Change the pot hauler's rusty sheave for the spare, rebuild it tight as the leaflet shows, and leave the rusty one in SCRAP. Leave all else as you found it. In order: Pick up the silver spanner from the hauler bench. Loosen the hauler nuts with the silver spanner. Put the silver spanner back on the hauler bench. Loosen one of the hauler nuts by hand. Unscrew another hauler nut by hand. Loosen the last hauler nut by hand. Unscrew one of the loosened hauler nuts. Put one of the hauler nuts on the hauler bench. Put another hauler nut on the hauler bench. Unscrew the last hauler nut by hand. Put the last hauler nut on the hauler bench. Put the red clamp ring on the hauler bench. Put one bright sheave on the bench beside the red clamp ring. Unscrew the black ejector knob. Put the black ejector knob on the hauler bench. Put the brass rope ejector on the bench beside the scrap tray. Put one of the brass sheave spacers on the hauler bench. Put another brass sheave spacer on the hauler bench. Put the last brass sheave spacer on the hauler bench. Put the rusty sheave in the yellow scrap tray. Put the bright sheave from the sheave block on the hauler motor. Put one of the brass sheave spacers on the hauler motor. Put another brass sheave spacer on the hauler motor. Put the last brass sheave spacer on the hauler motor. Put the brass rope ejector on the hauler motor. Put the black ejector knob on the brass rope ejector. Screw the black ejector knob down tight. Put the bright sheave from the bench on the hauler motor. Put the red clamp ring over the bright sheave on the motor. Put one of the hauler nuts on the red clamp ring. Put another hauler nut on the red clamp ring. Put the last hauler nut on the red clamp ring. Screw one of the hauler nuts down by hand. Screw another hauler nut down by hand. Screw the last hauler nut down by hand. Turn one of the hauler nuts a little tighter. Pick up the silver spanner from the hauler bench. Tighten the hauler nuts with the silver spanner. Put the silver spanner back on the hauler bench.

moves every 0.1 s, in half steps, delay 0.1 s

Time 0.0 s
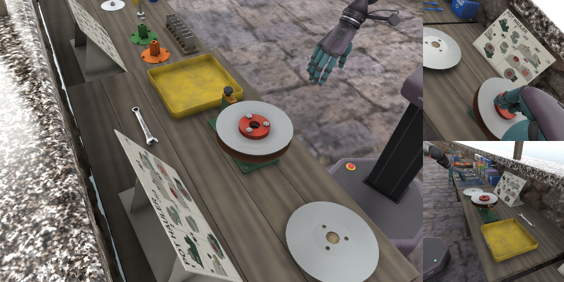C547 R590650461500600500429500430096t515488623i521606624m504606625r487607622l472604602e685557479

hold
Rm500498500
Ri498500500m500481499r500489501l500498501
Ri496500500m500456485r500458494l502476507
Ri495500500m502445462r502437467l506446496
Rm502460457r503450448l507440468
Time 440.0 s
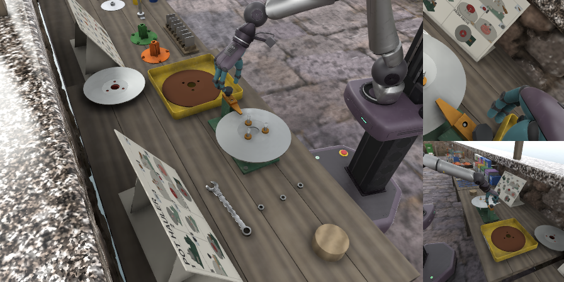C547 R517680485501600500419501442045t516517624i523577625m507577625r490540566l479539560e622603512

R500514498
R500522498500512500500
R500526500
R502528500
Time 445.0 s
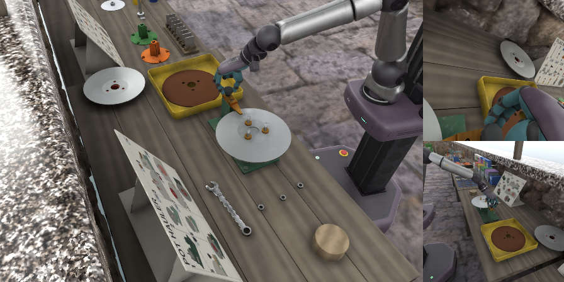C547 R516686484500600500403500523022t504527623i523562624m504566624r490543556l478542551e627602486

R500492512502530502500t525548474
R498494500500520502500t522550471i497475489m501485493
Rm501488494
Ri501476490m501490495
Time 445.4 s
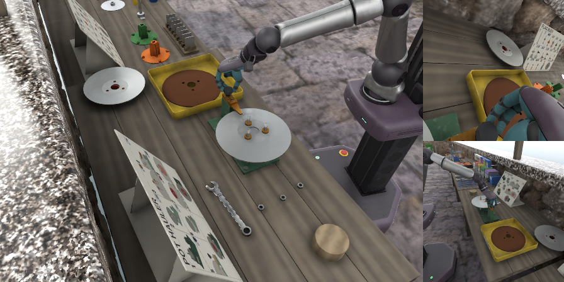C547 R517686486500600501407500538019t511527624i519565624m504558622r490543556l478542551e627604482

Rt509547474i505477491m501490494
R490492490
Rt507545476i500477491m501497499
R489494484498500502500t511539479i499475491m500497501
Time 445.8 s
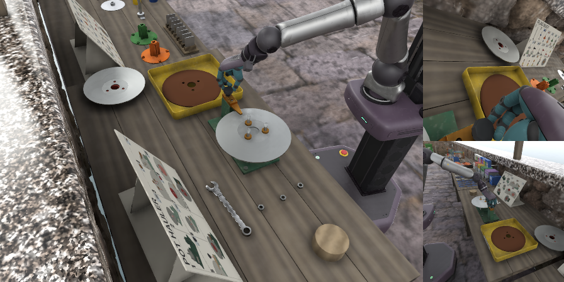C547 R518686488500600502409500541006t509534622i521565625m505546616r490543556l478542551e627604481

R492494477498504502500t511529486i499479493m500494500
R495494470496510503500t510522490i500484495m500493499
R496496462496518503500t509515494i500488496m501493499
R495496458496524503500t508509498i500491498m501496501
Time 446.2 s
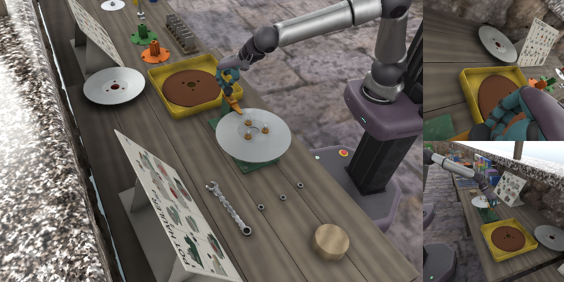C547 R516686489500600502410499543000t508545619i522557624m505554621r490543556l478542551e626605481

R495498456496526503500t509504500i500494498m500498501
R497498460496526501500t510500502i500496499m500499501
R499498468496522501500t514496503i499497499m500499500
R501498469498516500500t515493504i499498499m500499500l501500501
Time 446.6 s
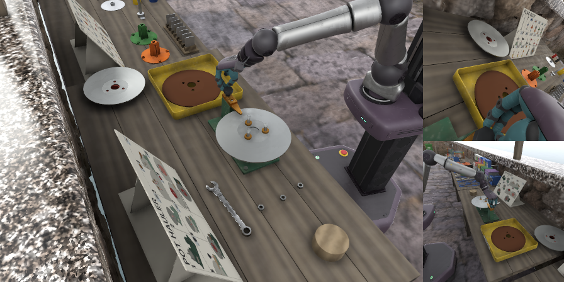C547 R515685487499600501417499556000t500547618i524557625m506556624r490543556l478542551e625607476

R501498469498510502500t515491505i500498499m500500499r500500501
Rt516490506i500499500m500501500r500499503l501499503
Rt516489506r500499504
Rt516488506i500499500l500499503
